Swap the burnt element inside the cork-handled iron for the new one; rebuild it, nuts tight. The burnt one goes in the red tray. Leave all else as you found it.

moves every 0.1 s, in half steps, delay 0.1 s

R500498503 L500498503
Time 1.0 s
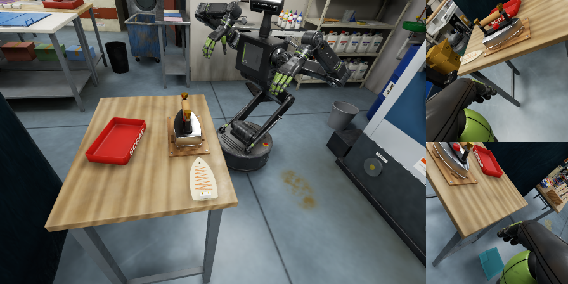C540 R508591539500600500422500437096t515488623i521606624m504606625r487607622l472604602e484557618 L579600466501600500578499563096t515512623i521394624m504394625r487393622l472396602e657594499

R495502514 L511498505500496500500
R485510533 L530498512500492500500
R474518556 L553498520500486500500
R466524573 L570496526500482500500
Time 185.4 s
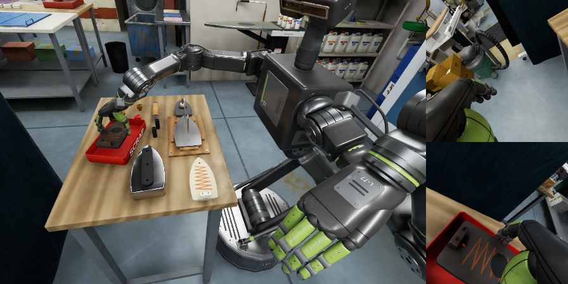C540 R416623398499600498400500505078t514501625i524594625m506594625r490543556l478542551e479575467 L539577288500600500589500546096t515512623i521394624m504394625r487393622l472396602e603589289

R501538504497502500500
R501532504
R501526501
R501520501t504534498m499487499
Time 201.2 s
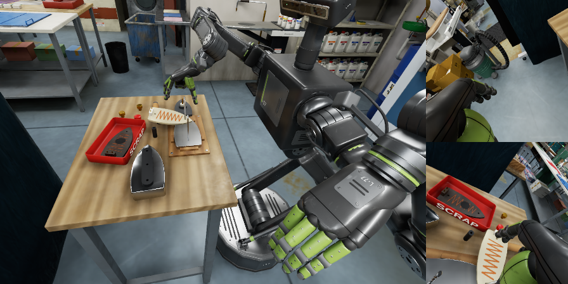C540 R472596423494600499406495533096t515491624i524603625m506603625r490540566l479539560e491539490 L539577289500600500589500546096t515512623i521394624m504394625r487393622l472396602e603589289

R462494533502590510500e540418424
R462496533503590508500e528444422
R461500532504590507500e504484429
R461506532507588507500
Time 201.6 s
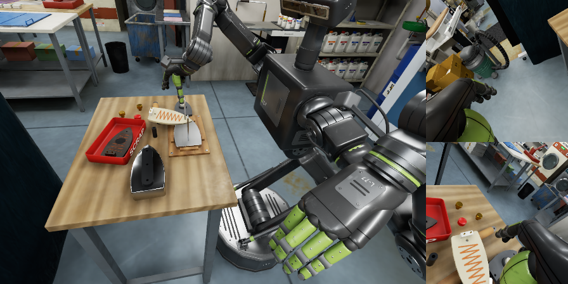C540 R463595430489599507448489585096t515490624i524603625m506603625r490540566l479539560e497527475 L539576288500600500589500546096t515512623i521394624m504394625r487393622l472396602e603589289

R464520529507580504500
R469538523506566503500
R482566516503540503500
R496588507501514501500
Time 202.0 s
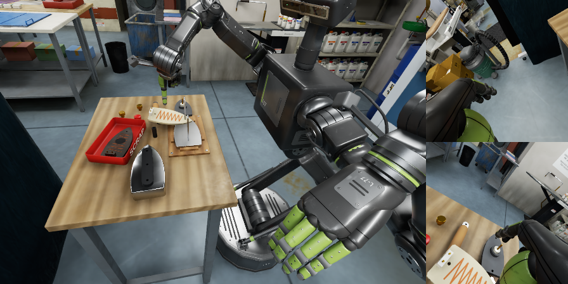C540 R456601436493598516501484599096t515490624i524603625m506603625r490540566l479539560e490536466 L539577289500600500589500546096t515512623i521394624m504394625r487393622l472396602e603589289

R501588504
R501568501
R501536501
R501510501
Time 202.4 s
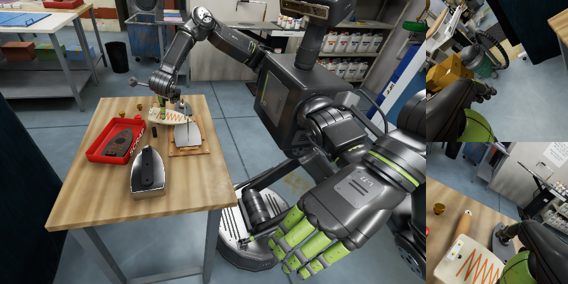C540 R456618436493598517503483598096t515490624i524603625m506603625r490540566l479539560e486544465 L539577289500600500589500546096t515512623i521394624m504394625r487393622l472396602e603589289

hold
hold
R501510501501500501500
R501522501
R503524503501500501500
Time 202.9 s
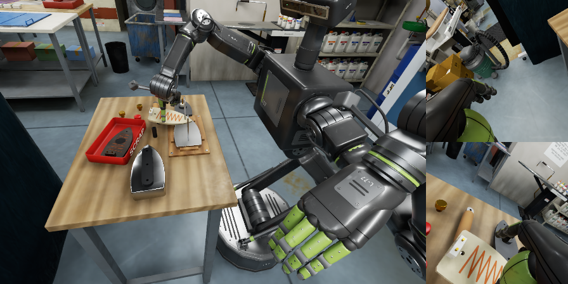C540 R456620436492598518503482598096t515490624i524603625m506603625r490540566l479539560e486545464 L539577289500600500589500546096t515512623i521394624m504394625r487393622l472396602e603589289

R503520503
R501518501
R501514501
R500506503
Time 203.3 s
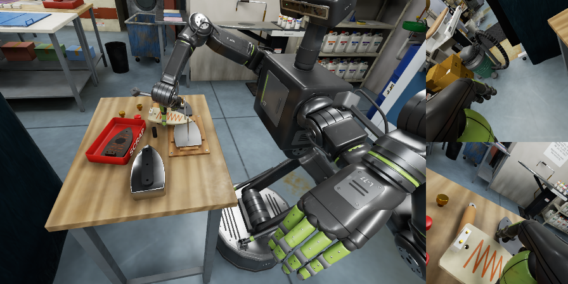C540 R456625436492598518503482598096t515490624i524603625m506603625r490540566l479539560e485547463 L539577289500600500589500546096t515512623i521394624m504394625r487393622l472396602e603589289

hold
hold
hold
Rt500513500i500489500m500488500
hold
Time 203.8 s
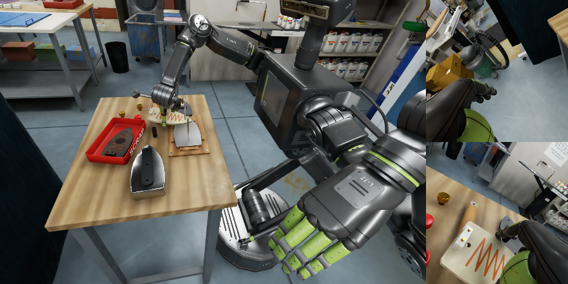C540 R456626436492598518503482598096t515491624i524602626m506603625r490540566l479539560e485548463 L539577289500600500589500546096t515512623i521394624m504394625r487393622l472396602e603589289

Rt499511500i500491499m500488500
Rt500505501i499500500m500498500
R501498501t500519502i499493502m500492500r500501498l500500498
Rt502534499i499486502m500486499r500500497
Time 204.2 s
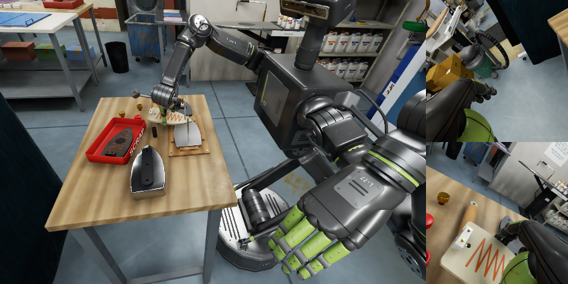C540 R456626436492598518503482598082t515498624i524595625m506594625r490540566l479539560e485548463 L539577289500600500589500546096t515512623i521394624m504394625r487393622l472396602e603589289

Rt502537497i499482501m500483498r500500497l501500497
Rm500482498r500500497
Rm500481498r500500497l501501497
Ri499482501r500500497
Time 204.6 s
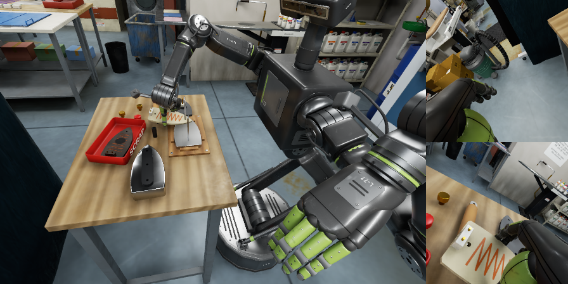C540 R456626436492598518504482598079t516501625i524595626m506594625r490540562l479539556e485548463 L539577289500600500589500546096t515512623i521394624m504394625r487393622l472396602e603589289

Rr500500497l500500498
Rr500501497l500500498
hold
hold
Rt501536497r500501498l500501498
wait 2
R501496504496500496500r499501499l500501499
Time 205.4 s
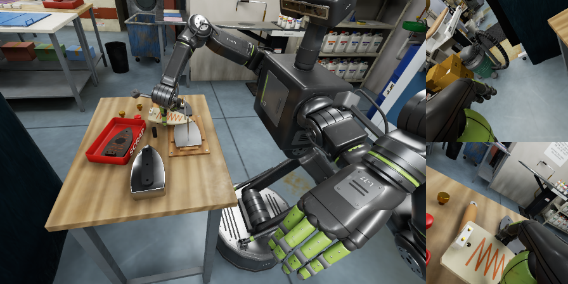C540 R456626436492598518504482598079t516501625i524595626m506594625r490542556l478541551e485548463 L539577289500600500589500546096t515512623i521394624m504394625r487393622l472396602e603589289

R500494506491498494500
R499492504489498492500
R499490504489500492500
R499488504489500492500
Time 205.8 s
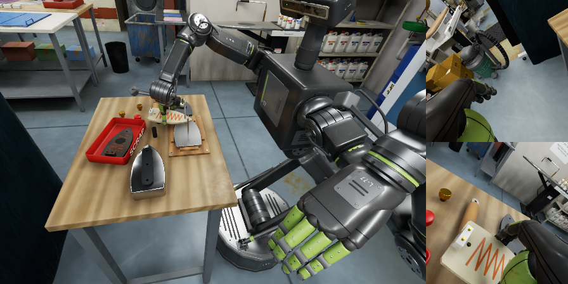C540 R456625436497599511502489599079t516501625i524595626m506594625r490542556l478542551e485547467 L539577289500600500589500546096t515512623i521394624m504394625r487393622l472396602e603589289

R500486503490498493500
R500486503489498492500
R500486503489500492500
R501490504
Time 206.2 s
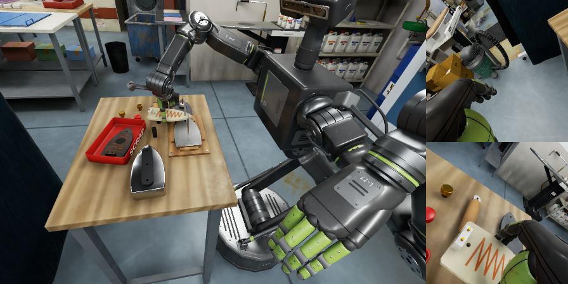C540 R456622436504600503501497600079t516501625i524595626m506594625r490542556l478542551e485546472 L539577288500600500589500546096t515512623i521394624m504394625r487393622l472396602e603589289

R501494504
hold
hold
R501484501
R501472501
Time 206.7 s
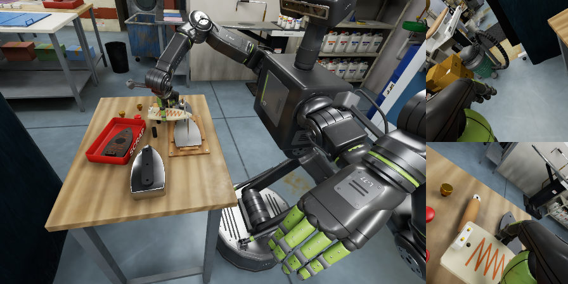C540 R456621436504600502501498600079t516501625i524595626m506594625r490542556l478542551e485546472 L539577288500600500589500546096t515512623i521394624m504394625r487393622l472396602e603589289

R500468503
R500468503
R503470503
R503470503
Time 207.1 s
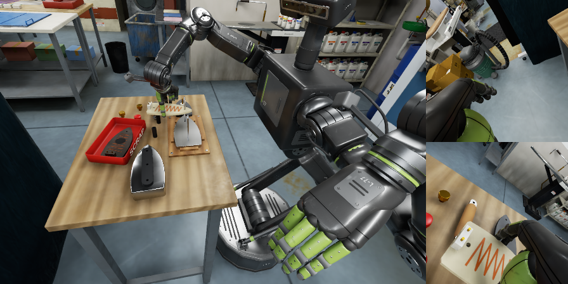C540 R456615436504600502501498600079t516501625i524595626m506594625r490542556l478542551e486543473 L539577289500600500589500546096t515512623i521394624m504394625r487393622l472396602e603589289

R501468501
R500468503
R501470501
R503468503
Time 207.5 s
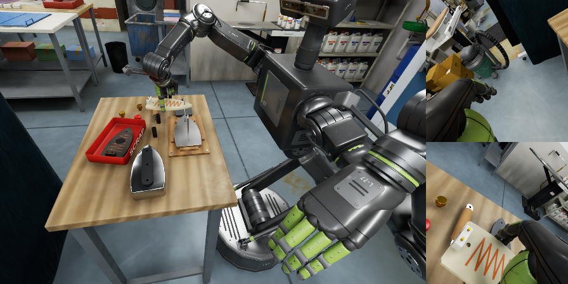C540 R455608436504600502501498600079t516501625i524595626m506594625r490542556l478542551e488540474 L539577289500600500589500546096t515512623i521394624m504394625r487393622l472396602e603589289

R503468503
R500468503
R500470503
R501470501e514476494
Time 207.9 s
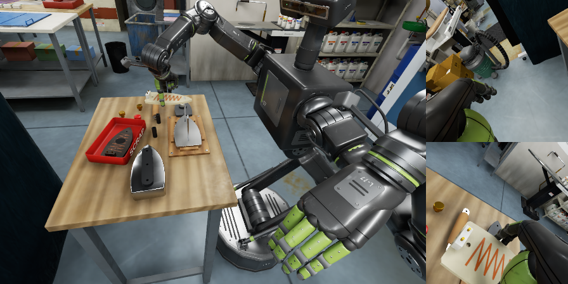C540 R455602436504600502501498600079t516501625i524595626m506594625r490542556l478542551e489538474 L539577289500600500589500546096t515512623i521394624m504394625r487393622l472396602e603589289

R501468501e520468488
R501470501e517474491
R503482503
R501492504
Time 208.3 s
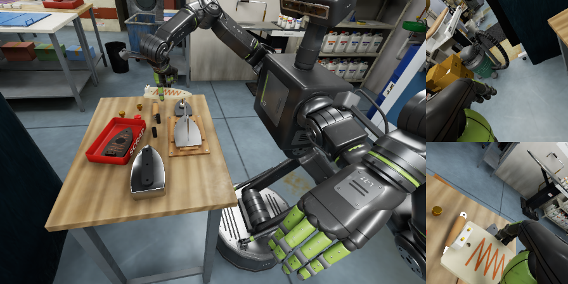C540 R456597436504600502501498600079t516501625i524595626m506594625r490542556l478542551e492533472 L539577288500600500589500546096t515512623i521394624m504394625r487393622l472396602e603589289

hold
hold
R513488493500476500500
R524480484499452501500
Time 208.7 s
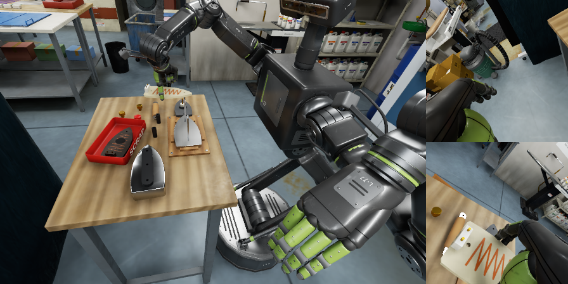C540 R456596436504600503495498600079t516501625i524595626m506594625r490542556l478542551e493532473 L539577289500600500589500546096t515512623i521394624m504394625r487393622l472396602e603589289

R532478478499438501500
R534482477500434500500
R531486477500434500500
R529486478499434501500e520480525
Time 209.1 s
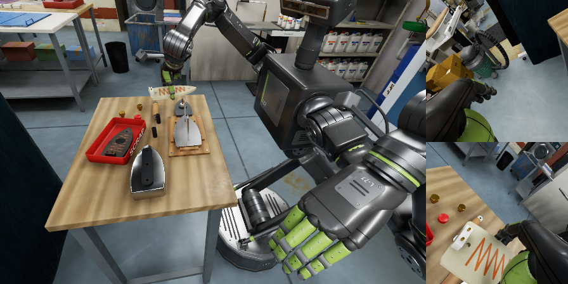C540 R463593430502600504449498586079t516501625i524595626m506594625r490542556l478542551e496527478 L539577289500600500589500546096t515512623i521394624m504394625r487393622l472396602e603589289

R532486478499434501500
R532486478500434500500
R531486477500434500500
R531488477499434499500
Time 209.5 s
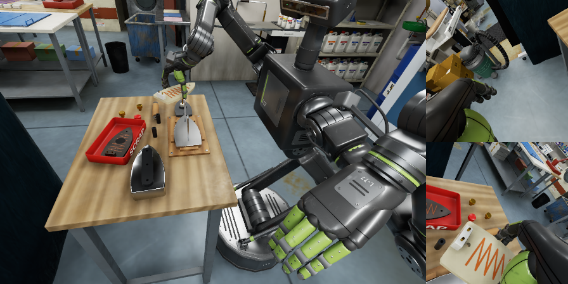C540 R469590425499600504414497550079t516501625i524595626m506594625r490542556l478542551e500525485 L539577289500600500589500546096t515512623i521394624m504394625r487393622l472396602e603589289

R532490478499434499500
R532494478497434500500e508506541
R529502478497434500500
R528512480500438500500
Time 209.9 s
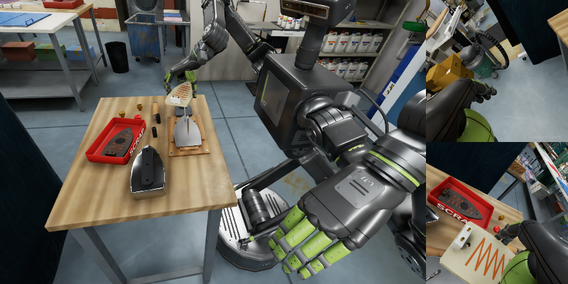C540 R476590420498600503400498502079t516501625i524595626m506594625r490542556l478542551e501527494 L539576289500600500589500546096t515512623i521394624m504394625r487393622l472396602e603589289

R521530487500456500500
R513542493499476499500
R506530497499490499500
hold
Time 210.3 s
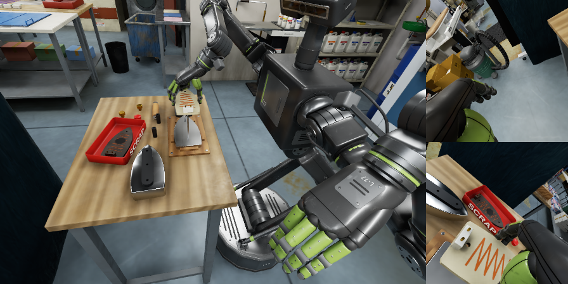C540 R479597417497600502402498479079t516501625i524595626m506594625r490542556l478542551e498532497 L539577289500600500589500546096t515512623i521394624m504394625r487393622l472396602e603589289

hold
hold
R497502503
R496508504
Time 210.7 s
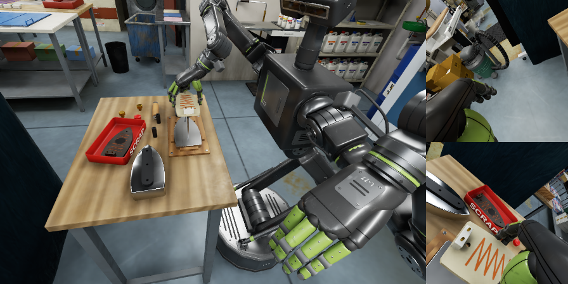C540 R479597417497600502402498479079t516501625i524595626m506594625r490542556l478542551e498532497 L539577289500600500589500546096t515512623i521394624m504394625r487393622l472396602e603589289

hold
hold
hold
R501502501
R501506501500500503500
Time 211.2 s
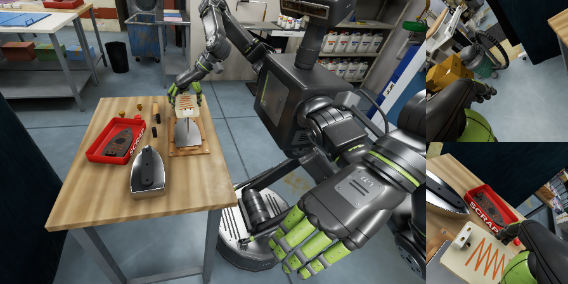C540 R479598417498600502402498480079t516501625i524595626m506594625r490542556l478542551e497533497 L539577289500600500589500546096t515512623i521394624m504394625r487393622l472396602e603589289

R500508503
R500506503
hold
hold
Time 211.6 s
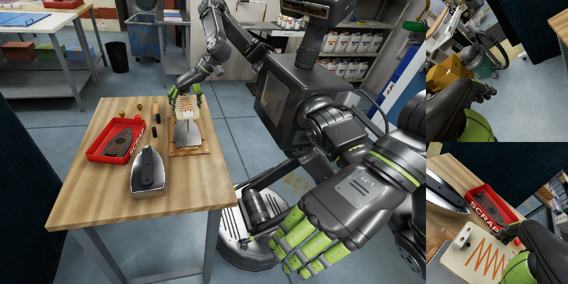C540 R479600417496600502402497480079t516501625i524595626m506594625r490542556l478542551e497533497 L539577289500600500589500546096t515512623i521394624m504394625r487393622l472396602e603589289

hold
R500518503
R499538501e488510486
R500548503e486514483
R500550503e483518483
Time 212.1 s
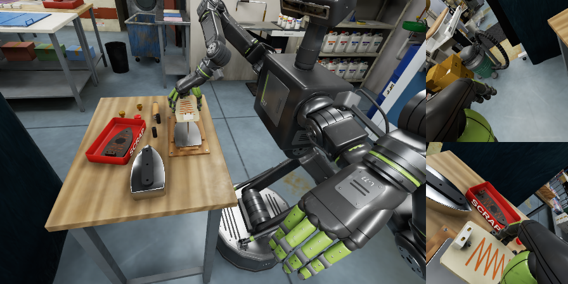C540 R479606417496600502402497480079t515501625i524595626m506594625r490542556l478542551e495535495 L539577289500600500589500546096t515512623i521394624m504394625r487393622l472396602e603589289

R500552503
R501550501
R501550501500500500500
R499548501
